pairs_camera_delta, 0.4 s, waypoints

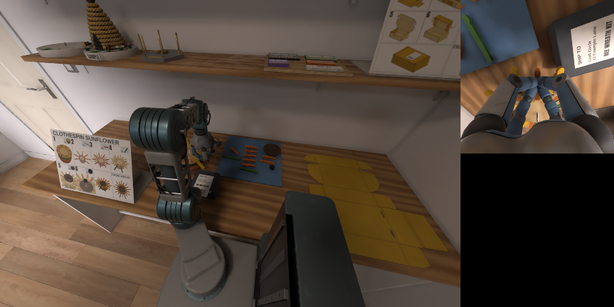R -133 18 795, -2 71 70, -97 16 -19, 5, tips 0 -10 158, 11 0 158, 0 14 159, -13 0 159. Base. Head -78 44. Camera 676, 0 -72 -69

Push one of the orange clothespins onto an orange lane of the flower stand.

position x=-8 y=-4 z=+3 rotation rx=+0.1 ry=-0.1 rz=+0.1 grip=-5 thumb thumb_x=+0 thumb_y=+7 thumb_z=-3 index index_x=-8 index_y=+0 index_z=-4 middle middle_x=+0 middle_y=-9 middle_z=-4 ring ring_x=+9 ring_y=+0 ring_z=-4 | base forward=+0 left=+0 turn_left=+0.0 | head pan=+0.1 tilt=+0.0
